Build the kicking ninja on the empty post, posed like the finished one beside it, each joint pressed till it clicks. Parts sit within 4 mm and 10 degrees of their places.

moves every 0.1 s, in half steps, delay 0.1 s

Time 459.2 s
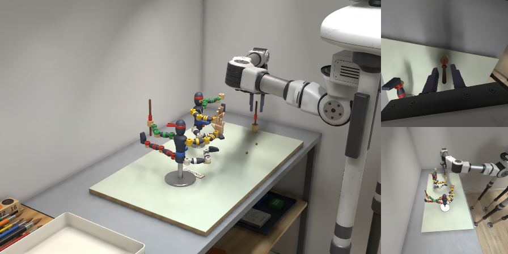C523 R568693750500600500599500483030e540627664

R500530500
R500518500
R500508500
hold
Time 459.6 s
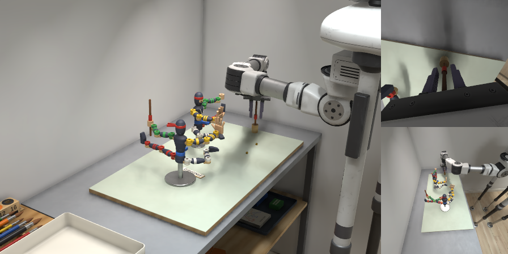C523 R569698750500600500599500483030e540630664

R500500500
R500500500500500500470
hold
hold
hold
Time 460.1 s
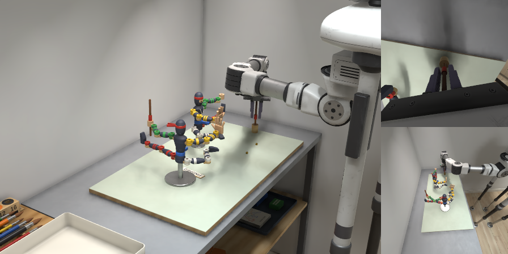C523 R569698750500600500599500483012e540630664

hold
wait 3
R500486500
R500470500
R500452500
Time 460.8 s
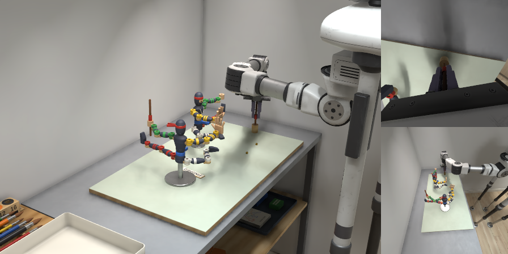C523 R569696750500600500599500483012e540628664

R497442500500502500500
R490442497500514500500
R478446496501528498500
R464442495501546498500
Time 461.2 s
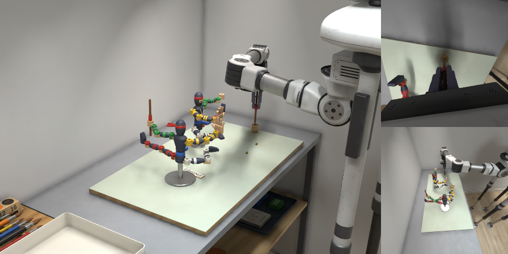C523 R567684750500600500597500476012e539622663

R450434493501562498500
R444430491501570498500
R442430492501574498500
R439432492500576500500
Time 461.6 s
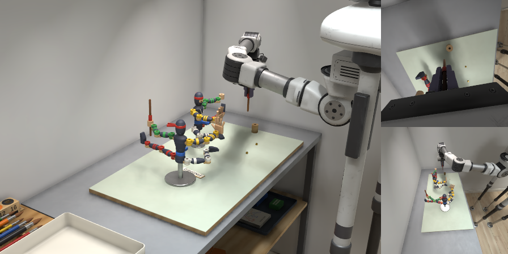C523 R557670748501600501577500436012e537617658

R439434492500576500500
R435438494500574500500
R434446496502572501500
R438458496500564503500
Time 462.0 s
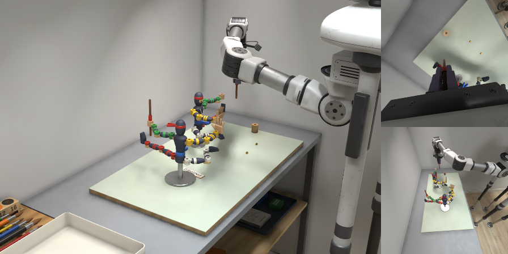C523 R543656747502600501532500405012e537612657

R447470498499552504500
R462482501499536502500
R474490501499522502500
hold
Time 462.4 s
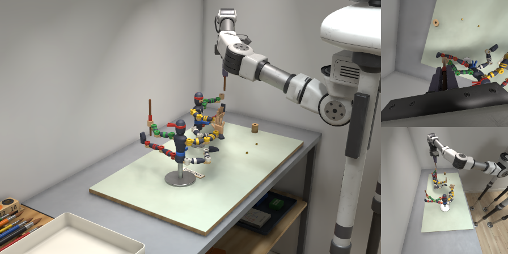C523 R533650746500600500498500400012e538610658

R497500500502504501500
hold
R500500500500500500500
hold
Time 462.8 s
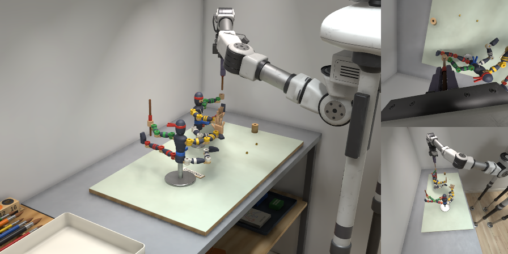C523 R532650746500600501495501400012e538610657

hold
R500510500
R497518500
R497518500
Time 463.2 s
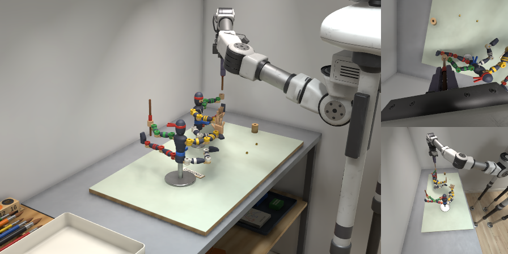C523 R532651746500600500495500400012e538611657

R499514502
R500514500499500502500
R500514500
R500512500
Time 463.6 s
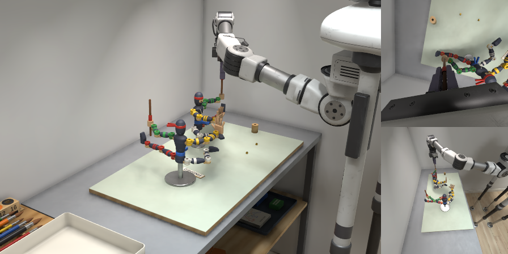C523 R532654746499600500495500400012e538612657

R500510500
R500506500
hold
hold
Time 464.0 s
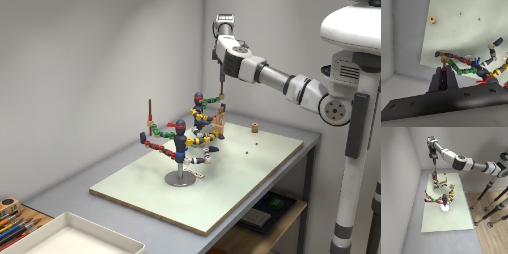C523 R532656746499600500495500400012e537613657

R500512500
R500528500
R500540500
R500544500
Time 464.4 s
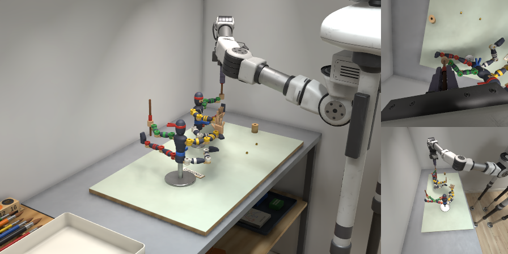C523 R532660746499600500495500400012e536616657

R500542500
R500536500
R500524500
R500514500
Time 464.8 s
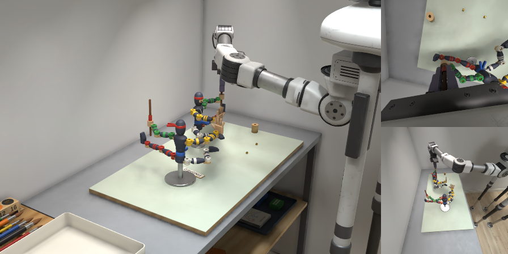C523 R532668747499600500495500400012e535619656

hold
hold
hold
R500502500500500500513
hold
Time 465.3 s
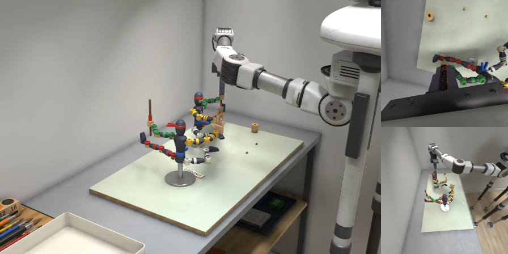C523 R532670747499600500495500400012e535620656

hold
R500500500
hold
hold
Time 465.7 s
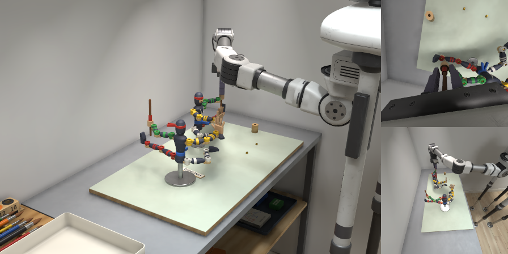C523 R532670746499600500495500400025e535620656

hold
hold
R500486500
R500470500
R500450500
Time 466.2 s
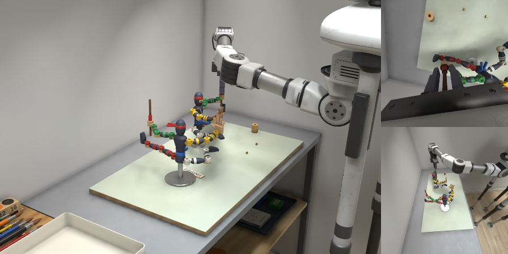C523 R531667746499600500495500400025e536618656

R502436501
R502426501
R500426497500498500535
R492440487500488500500
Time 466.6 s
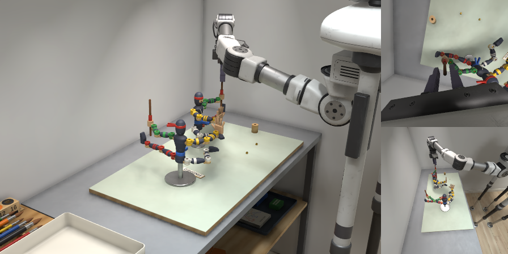C523 R532652746499600500496500400025e538611657

R486458475500476500500
R476474452500460500500
R468486432500444500500
R465496419500434500500
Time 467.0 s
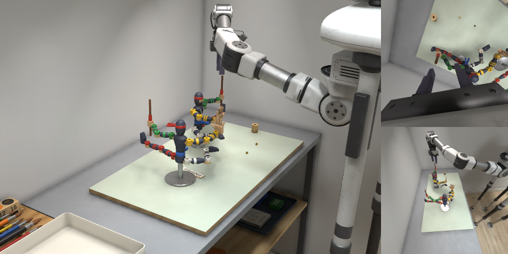C523 R527645737499600500524500403060e534607648

R467502413500430500500
R468506412498428499500
R467506411498428499500
R467506411500428500500e475502412
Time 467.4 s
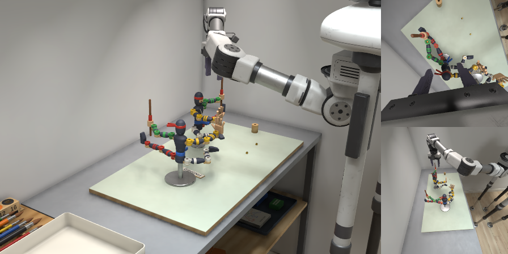C523 R520646718499600500570500428060e526606630

R468506412500430500500e481502411
R467506413498430499500
R465506412498428499500
R468506412500428500500
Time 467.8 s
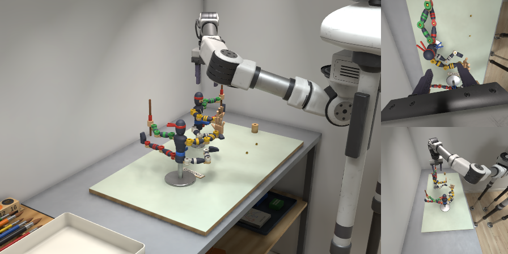C523 R513647699500600499596500473060e523605611

R468506412500428500500
R467506413500430500500
R467508413500430500500
R468508412498428499500
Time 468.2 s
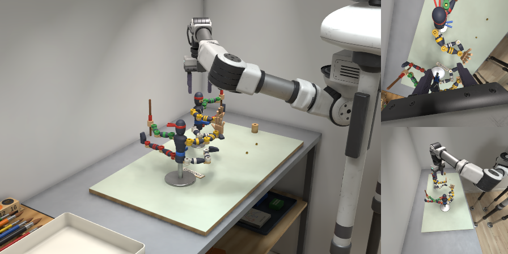C523 R506649680500600500597500525060e525603593

R467508411498428499500
R467508413500430500500
R467510413499430502500
R467510413499430502500
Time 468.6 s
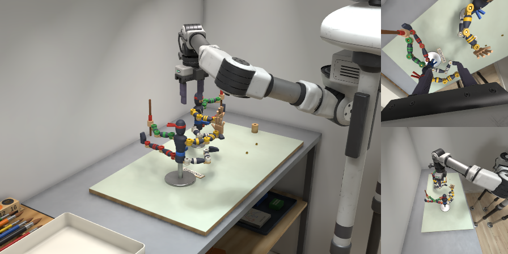C523 R498651661500600500570500571060e530602577

R469512417500432500500
R475514427500442500500
R478512442500452500500
R484508461498466499500
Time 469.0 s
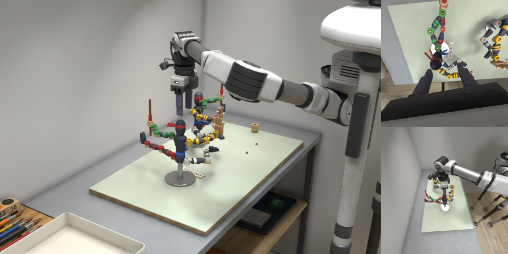C523 R493654646500600500533500594060e535601566

R491506476498480499500
R496504489
hold
R500500500500500500500
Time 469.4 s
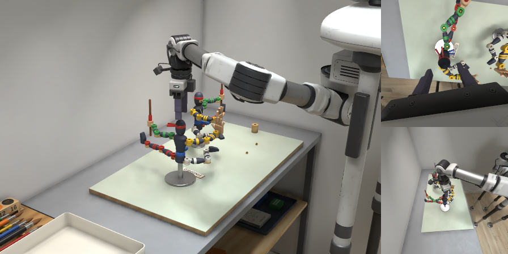C523 R491654642500600500524500597060e536600564

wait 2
R497516500
R494532501499500502500
R496548502
R499554502
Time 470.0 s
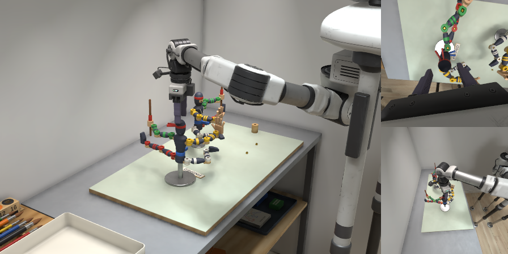C523 R490660643500600499524501597060e535603564

R500546500
R500530500
hold
hold
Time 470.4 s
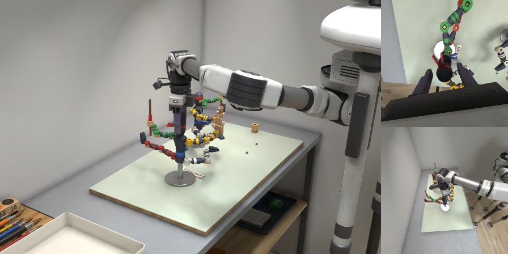C523 R491667643500600499524501597060e535606564

R500500500
R500500500502500501460
R500500500502500501460
R500500500500500500460
hold
